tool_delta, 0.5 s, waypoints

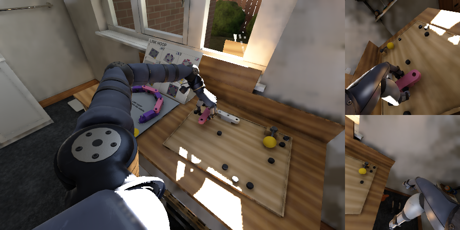R 427 223 90, 0 100 0, 83 0 56, 96, tips 15 -12 123, 21 106 124, 4 106 125, -13 107 122, -28 104 102. L 162 499 529, 0 100 0, -85 0 53, 33, tips 15 -21 124, 23 -70 125, 6 -70 125, -10 -40 60, -21 -40 54. Head 56 43. Camera 1284, 0 69 73, 100 0 0

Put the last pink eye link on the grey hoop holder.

R500500500 L501500485500500500485t501486497i500508499m500507497r500499497l500498497 E499500
